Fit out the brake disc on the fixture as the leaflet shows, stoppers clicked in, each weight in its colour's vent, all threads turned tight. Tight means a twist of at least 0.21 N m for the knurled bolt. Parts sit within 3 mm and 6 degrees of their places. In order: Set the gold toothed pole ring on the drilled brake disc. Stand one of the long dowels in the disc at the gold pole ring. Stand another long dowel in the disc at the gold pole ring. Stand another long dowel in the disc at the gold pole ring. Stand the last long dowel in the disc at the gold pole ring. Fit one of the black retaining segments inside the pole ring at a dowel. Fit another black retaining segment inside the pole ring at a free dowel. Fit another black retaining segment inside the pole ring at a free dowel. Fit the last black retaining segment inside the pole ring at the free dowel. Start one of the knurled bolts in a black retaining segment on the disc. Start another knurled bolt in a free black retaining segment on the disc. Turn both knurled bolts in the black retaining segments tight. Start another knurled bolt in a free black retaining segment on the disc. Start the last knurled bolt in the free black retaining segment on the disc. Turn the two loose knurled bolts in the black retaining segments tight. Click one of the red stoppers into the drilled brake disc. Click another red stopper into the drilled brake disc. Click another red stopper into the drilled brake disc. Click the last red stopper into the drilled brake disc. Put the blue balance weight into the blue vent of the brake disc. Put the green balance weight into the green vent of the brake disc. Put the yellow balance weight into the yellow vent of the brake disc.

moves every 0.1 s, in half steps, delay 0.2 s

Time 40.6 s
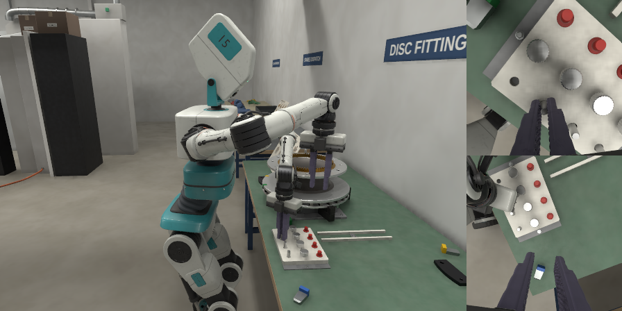C516 R565593466500600500589500454030e508540420 L544662503500600500578500437010e553564571

L493428537
L491426561
L488428580
L488430592e509444588
L492432593e502446592
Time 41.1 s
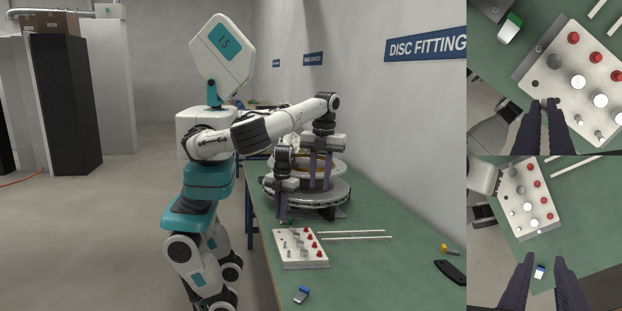C516 R565593466500600500589500454030e508540420 L542641516501600499578499437010e556549586

L495432593e495452596
L496432595e486458599
L498432593e479464603
L502434595e472470604
L503436596e463476607
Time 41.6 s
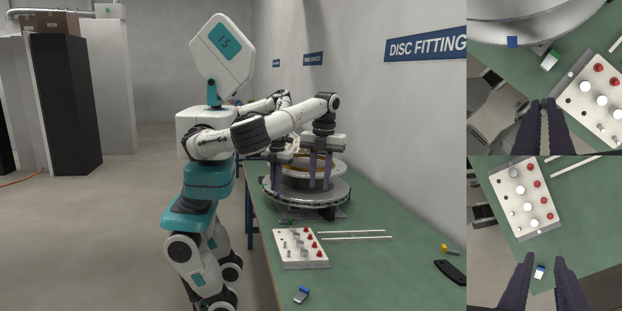C516 R565593466500600500589500454030e508540420 L541623539501600499578499437010e555537608

L502438598e455484606
L499438598e447492603
L496440598e438496600
L489446602
L483454604
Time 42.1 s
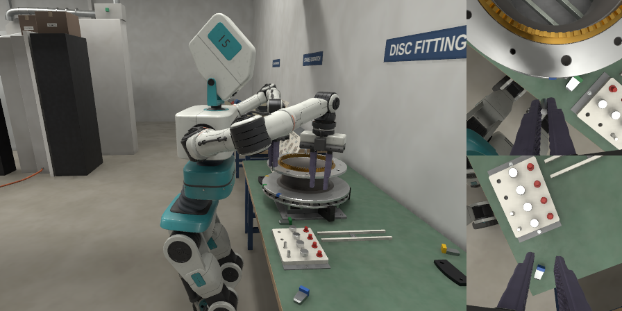C516 R565593466500600500589500454030e508540420 L541604569500600499578499437010e540532644

L489474607
L499498609
L517522599
L533536581
L533534557
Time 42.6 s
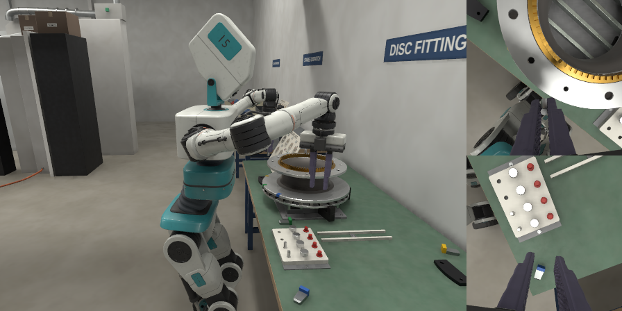C516 R565593466500600500589500454030e508540420 L540599597500600499578499437010e518544669

L525524537
L514512520
L506504506
hold
hold
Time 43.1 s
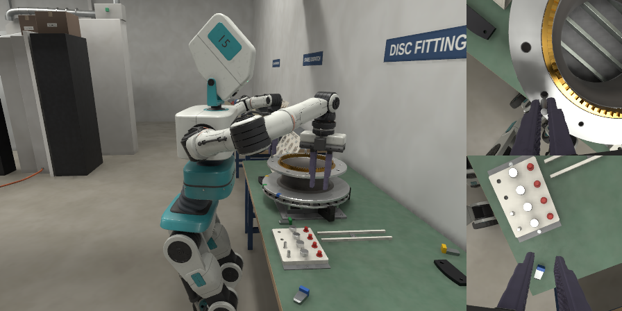C516 R565593466500600500589500454030e508540420 L545605607500600500578500437010e513550673

L503514503
L506526506
L504524504e493502504
L501518501
L500516500
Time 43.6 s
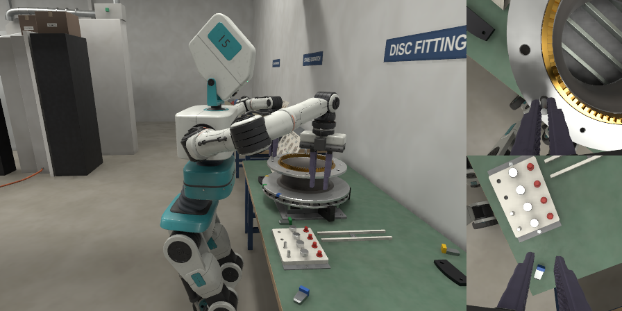C516 R565593466500600500589500454030e508540420 L546609607500600500578500437010e512551673

L500518500
L500512500
hold
hold
L500502500500500500520
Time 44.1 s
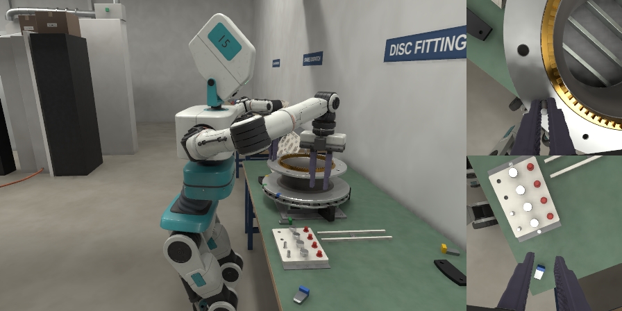C516 R565593466500600500589500454030e508540420 L546612607500600500578500437010e512552673

hold
hold
hold
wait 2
R496512501 L500488500
R489534505 L500470500
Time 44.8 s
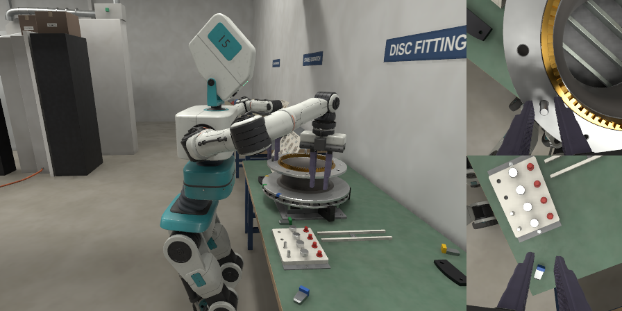C516 R565593466500600500589500454030e508540420 L546613607500600500578500437030e512552673

R480562508 L501452499
R473588512 L501440499
R467604515 L500442500500500500540
R466610516e490534487 L500454500500500500540
R466612516 L500472500500500500540
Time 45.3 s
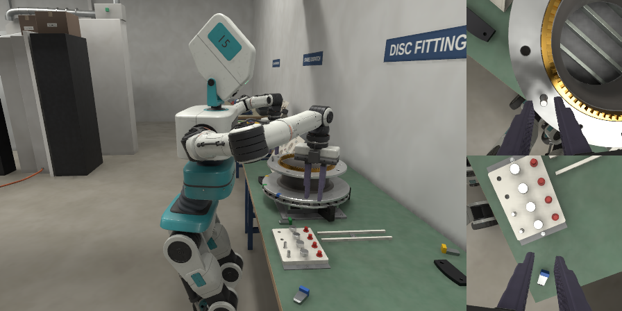C516 R560609469500600500589500454030e506547416 L546601607500600500578500437030e512548672

R466610516 L500490500500500500540
R466608516 L500500500500500500540
R468602516 L500500500500500500540
R473584515 L500500500500500500540
R480558511e506518503 L500500500500500500540
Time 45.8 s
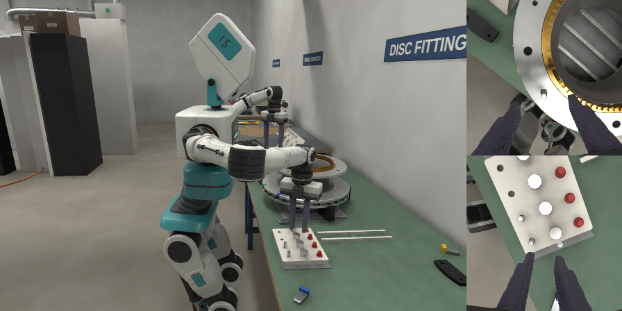C516 R551637473500600500589500454030e505556415 L546596607500600500578500437070e513547672

R489534505 L500500500500500500537
hold
hold
hold
hold
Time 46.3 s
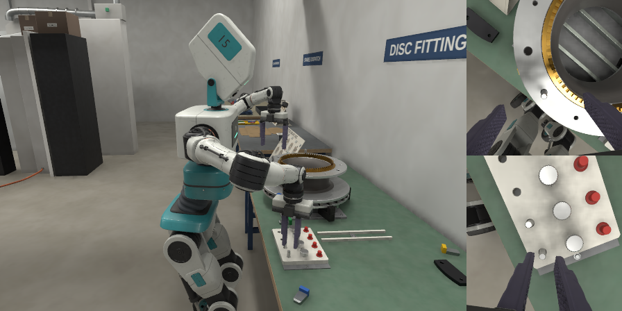C516 R547652475500600500589500454030e507561416 L546596607500600500578500437125e513547672

hold
hold
R497514500
R496530501
R496536501
R497534500
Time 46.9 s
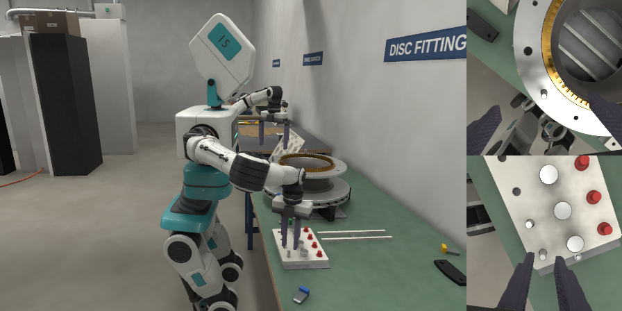C516 R546655475500600500589500454030e507563416 L546596607500600500578500437128e513547672

R500530500
R500524500
R500514500
hold
R500500500
